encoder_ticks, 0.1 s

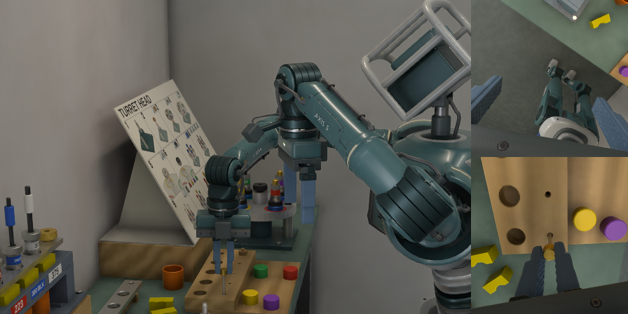R joints 105 -1 -106 75 -71 79 -29, 462 71 1075, 1 1 -100, -98 -18 -1, 14. L joints 159 71 -116 118 129 -115 71, 280 320 1294, -1 0 -100, 34 -94 0, 110. Torso joints 481. Base. Camera 152 1551 1670, 18 -96 -23, -98 -18 -1
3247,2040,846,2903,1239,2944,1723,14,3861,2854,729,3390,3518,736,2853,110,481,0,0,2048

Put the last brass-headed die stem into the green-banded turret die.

3283,2074,870,2923,1260,2979,1712,8,3861,2853,729,3390,3519,737,2854,110,481,0,0,2048
